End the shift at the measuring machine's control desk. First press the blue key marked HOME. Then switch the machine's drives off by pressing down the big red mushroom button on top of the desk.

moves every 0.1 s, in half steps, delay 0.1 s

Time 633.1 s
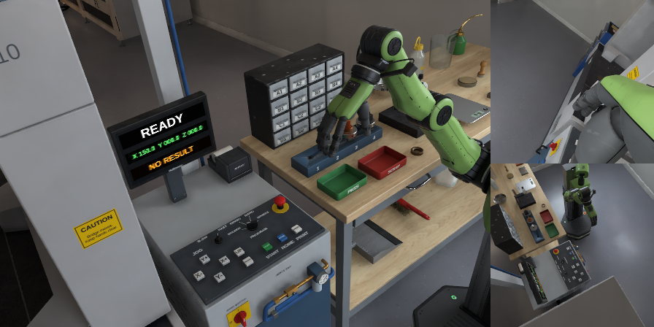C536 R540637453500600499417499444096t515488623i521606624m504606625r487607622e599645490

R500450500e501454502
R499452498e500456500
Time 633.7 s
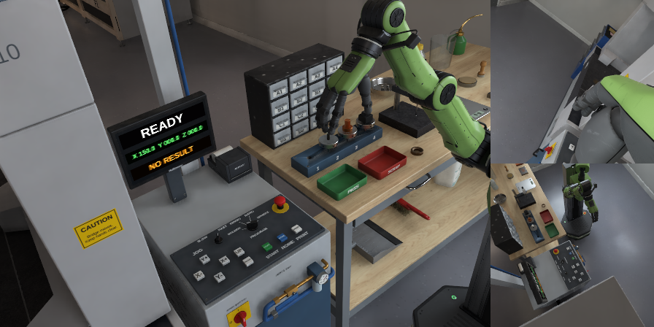C536 R541621453500600499417499444096t515488623i521606624m504606625r487607622e599627490

R497452499e500456500
R497454499e499456498
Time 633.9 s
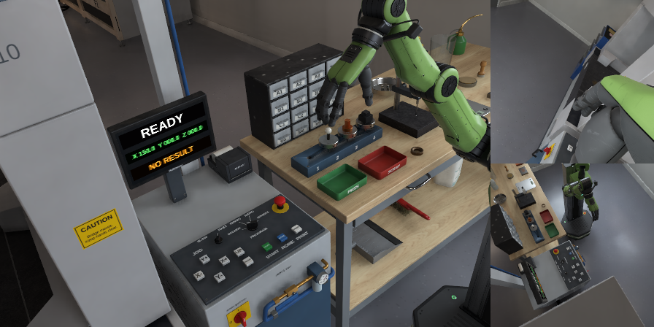C536 R541617453500600499417499444096t515488623i521606624m504606625r487607622e599625490

R499452498e500454500
R500450500e503454501
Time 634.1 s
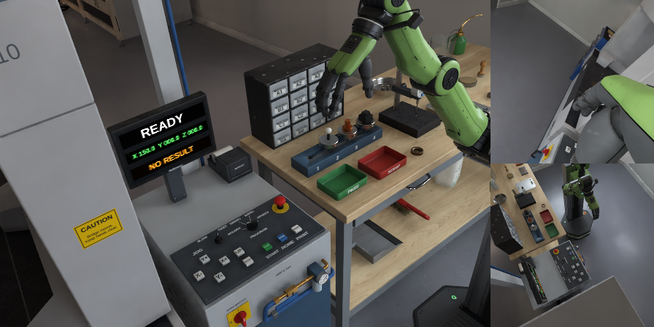C536 R540612453500600499417499444096t515488623i521606624m504606625r487607622e599620490

R500450500e503454501
R500452500e500456500
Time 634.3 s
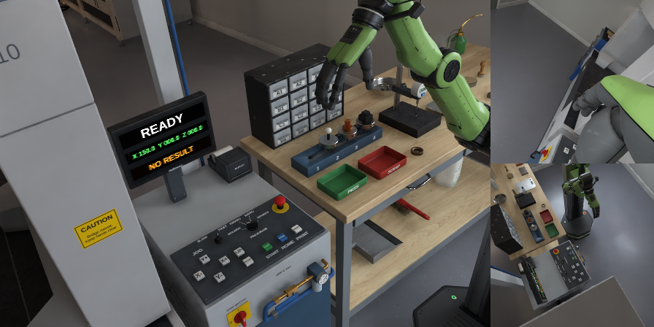C536 R541607453500600499417499444096t515488623i521606624m504606625r487607622e599615490

R497454499e499456498
R497454499e500456500
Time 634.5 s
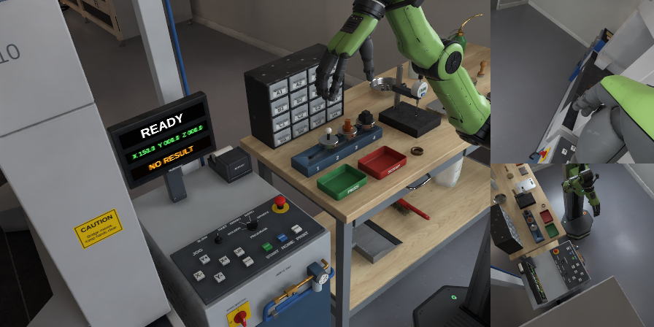C536 R541601453500600499417499444096t515488623i521606624m504606625r487607622e599608490

R499454498e499456498
R500458500e492464495
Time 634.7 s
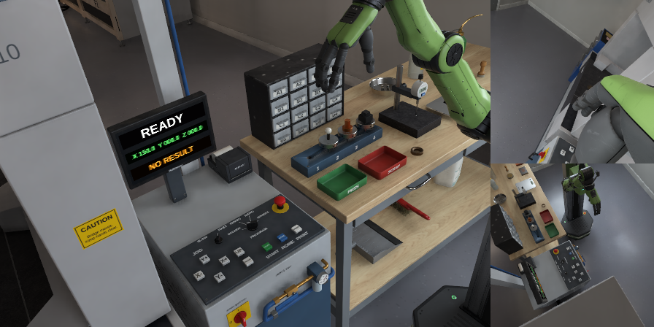C536 R540597453500600499417499444096t515488623i521606624m504606625r487607622e599605490

R499464498e474484482
R497474499e477490485
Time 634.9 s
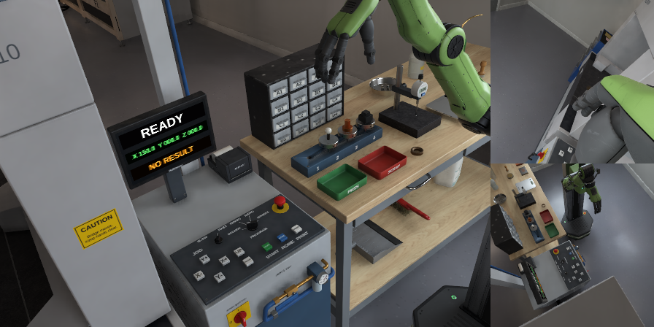C536 R541592453500600499417500444096t515488623i521606624m504606625r487607622e597600489

R497486499e493490494
Re503492501
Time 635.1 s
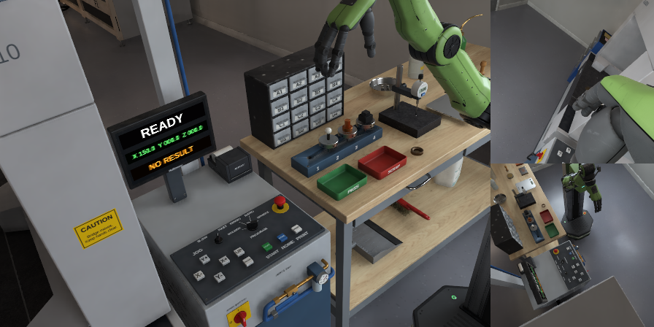C536 R540589453500600499417500445096t515488623i521606624m504606625r487607622e595600488

hold
hold
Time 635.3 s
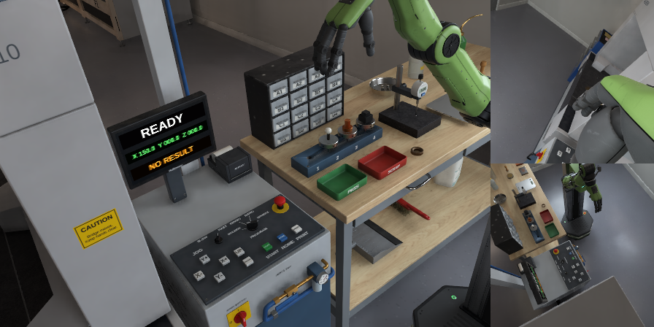C536 R540589453501600500417500444096t515488623i521606624m504606625r487607622e596599488

R502498499
hold
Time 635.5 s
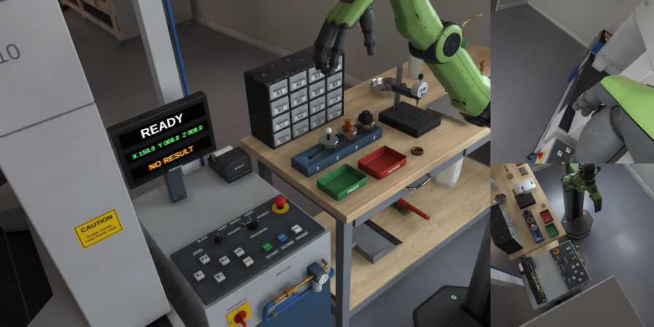C536 R540589453501600499417500444096t515488623i521606624m504606625r487607622e596599488

hold
Rt515509502i501506498m500502500
